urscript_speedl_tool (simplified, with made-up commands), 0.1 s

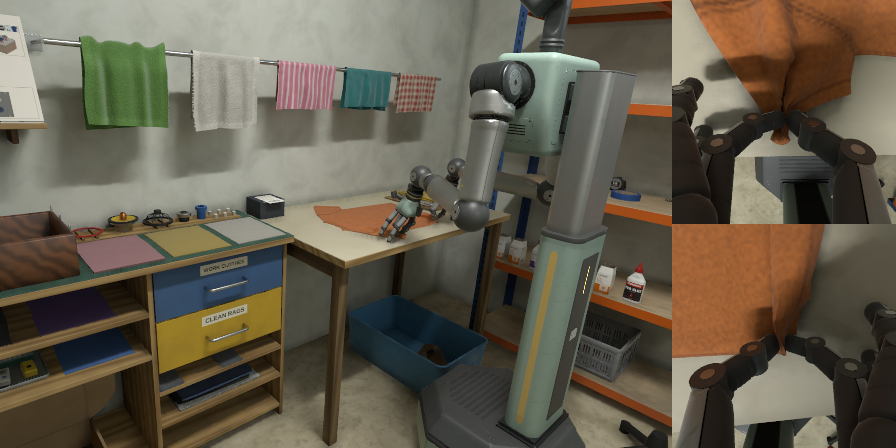R 455 497 1823, -19 95 23, 80 1 60, 1, tips 0 -12 143, 23 75 146, 0 6 143, -23 80 145. L 269 499 1585, -18 96 23, 80 0 61, 0, tips 0 10 143, 23 -75 146, 0 -6 143, -23 -75 146. Base. Camera 1286, 2 29 96, 100 -6 0

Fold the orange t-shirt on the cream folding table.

right: speedl(in_tool([-0.046, 0.008, -0.015, 0.00, 0.00, 0.00]), a=5)
right: rq_move(255)
right: set_thumb([0.000, 0.000, 0.000])
right: set_index([0.000, 0.017, -0.003])
right: set_middle([0.000, 0.000, 0.000])
right: set_ring([0.000, -0.018, 0.011])
left: speedl(in_tool([-0.062, 0.005, -0.018, 0.00, 0.00, 0.00]), a=5)
left: rq_move(255)
left: set_thumb([0.000, 0.000, 0.000])
left: set_index([0.000, -0.022, -0.006])
left: set_middle([0.000, 0.000, 0.000])
left: set_ring([0.000, 0.000, 0.000])
set_base([0.000, 0.000, 0.00])
